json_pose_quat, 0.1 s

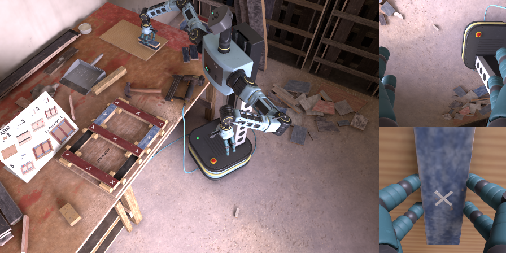R 228 -693 862, 0 0 -100, 90 44 0, 43, tips 19 -28 130, 19 31 131, -19 30 131, -19 -29 131. L 310 421 1043, 0 0 -100, 0 -100 0, 112, tips 19 66 131, 19 -66 131, -19 -66 131, -19 66 131. Base. Camera 874 1108 2382, -28 -52 -81, -87 49 -1
{"right": {"position": [0.228, -0.693, 0.862], "rotation": [0.001, -0.528, -0.849, -0.001], "gripper": 0.043, "thumb": [0.019, -0.028, 0.130], "index": [0.019, 0.031, 0.131], "middle": [-0.019, 0.030, 0.131], "ring": [-0.019, -0.029, 0.131]}, "left": {"position": [0.310, 0.421, 1.043], "rotation": [0.000, -1.000, 0.000, 0.001], "gripper": 0.112, "thumb": [0.019, 0.066, 0.131], "index": [0.019, -0.066, 0.131], "middle": [-0.019, -0.066, 0.131], "ring": [-0.019, 0.066, 0.131]}, "base": [0.000, 0.000, 0.000]}

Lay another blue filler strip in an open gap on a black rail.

{"right": {"position": [0.230, -0.692, 0.910], "rotation": [0.001, -0.518, -0.855, -0.002], "gripper": 0.028, "thumb": [0.019, 0.005, 0.115], "index": [0.019, -0.020, 0.102], "middle": [-0.019, -0.020, 0.102], "ring": [-0.019, 0.020, 0.102]}, "base": [0.000, 0.000, -0.001]}
